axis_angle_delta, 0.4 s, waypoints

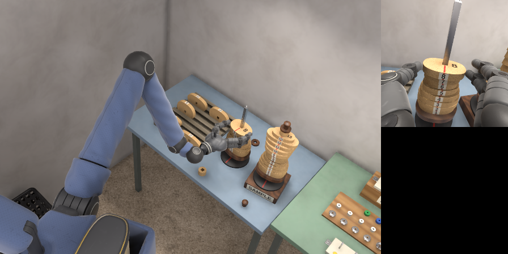R -367 -958 228, -54 -84 -3, -83 54 12, 110, tips 0 -64 177, 15 73 178, -15 63 180. Base. Camera -445 397 1645, 15 -67 -73, -96 -29 7

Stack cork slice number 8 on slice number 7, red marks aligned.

position: 6.3 1.0 -3.3; rotation: 0.82 -0.20 -0.54 16.7; gripper: 13.1; thumb: 0.0 -1.3 0.0; index: 0.0 0.6 0.0; middle: 0.0 1.0 0.0
base: 0.0 0.0 0.0
